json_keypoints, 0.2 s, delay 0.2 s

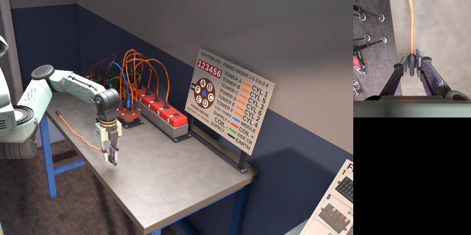R 540 -25 65, 2 2 -100, 100 9 2, 18. Base. Camera 126 -1114 909, 47 73 -50, 86 -51 7
{"arm": {"points": [538.5, -26.7, 185.1, 521.3, -26.5, 64.7, 559.6, -23.2, 65.4]}, "base": [0.0, 0.0, 0.000]}

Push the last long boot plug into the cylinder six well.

{"arm": {"points": [584.7, -51.2, 232.1, 612.9, -45.4, 115.2, 632.3, -47.0, 121.6]}}
